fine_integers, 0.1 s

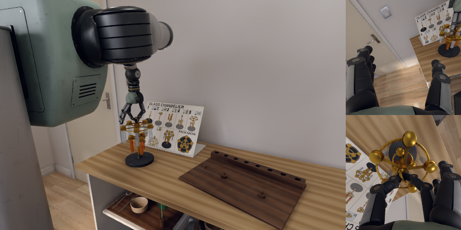R 586 33 1044, -1 0 -100, -66 76 1, 0, tips 0 -8 144, 23 81 144, 0 5 146, -23 78 145. L 424 412 1217, 89 -24 -38, -40 -81 -43, 126, tips 0 76 145, 23 -74 147, 0 -74 147, -23 -74 147. Base. Camera -352 -468 1345, 92 29 -26, 29 -96 -3
58568,3282,104427,10950,-29308,-97,0,0,-784,14411,2303,8101,14375,0,504,14619,-2303,7762,14500,42424,41232,121692,-23367,9162,-16688,12610,0,7575,14486,2303,-7408,14653,0,-7408,14653,-2303,-7408,14653,0,0,0

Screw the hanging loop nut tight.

58657,3111,104333,3799,-31062,18,0,0,10,14030,2303,7715,14467,0,-948,13937,-2303,7768,14494,42424,41177,121703,-23359,9171,-16677,12610,0,7575,14485,2303,-7410,14652,0,-7410,14652,-2303,-7410,14652,9,-15,-3
